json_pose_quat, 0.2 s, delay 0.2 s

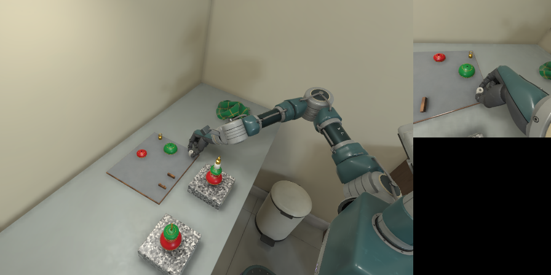R 605 -115 810, 20 35 -92, 88 -48 0, 5, tips 15 34 125, 16 64 126, 6 43 74, -10 40 66, -21 39 60. Camera 286 387 1429, 35 -66 -67, -81 -57 14
{"arm": {"position": [0.605, -0.115, 0.810], "rotation": [0.104, -0.841, -0.500, -0.178], "gripper": 0.005, "thumb": [0.015, 0.034, 0.125], "index": [0.016, 0.064, 0.126], "middle": [0.006, 0.043, 0.074], "ring": [-0.010, 0.040, 0.066], "little": [-0.021, 0.039, 0.060]}}

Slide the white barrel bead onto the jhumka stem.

{"arm": {"position": [0.605, -0.115, 0.812], "gripper": 0.000, "thumb": [0.016, 0.044, 0.121], "index": [0.017, 0.054, 0.122], "middle": [0.006, 0.043, 0.070], "ring": [-0.010, 0.040, 0.062], "little": [-0.020, 0.039, 0.056]}}
